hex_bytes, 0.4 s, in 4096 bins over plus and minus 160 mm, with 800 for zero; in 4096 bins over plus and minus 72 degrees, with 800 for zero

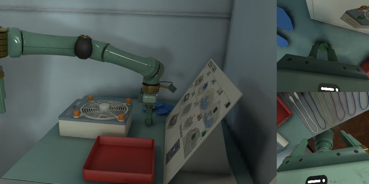R -293 191 401, 0 100 0, -37 0 -93, 110. L 55 410 892, 0 100 0, -12 0 -99, 29. Base. Camera 1205, 1 31 95, 100 -3 0

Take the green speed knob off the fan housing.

8008008008008008000007FD800805800800800D37800800800
